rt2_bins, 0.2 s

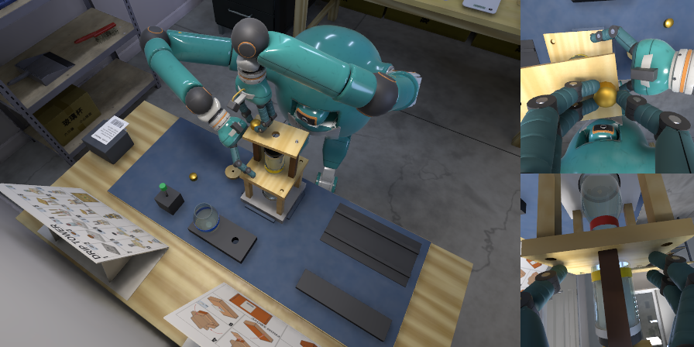R 436 -80 192, 10 79 -61, -98 18 8, 92, tips 0 -55 146, 12 54 146, -12 54 146. L 427 -98 334, 0 0 -100, -28 -96 0, 17, tips 0 17 144, 12 -16 146, -12 -16 146. Base. Camera 913 129 943, -48 -22 -85, -37 93 -3

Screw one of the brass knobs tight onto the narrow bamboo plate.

0 128 128 125 128 128 128 69 128 128 128 128 129 128 128 128 128 128 129 129 127 126 99 252 128 128 128 128 128 128 128 128 128 128 128 128
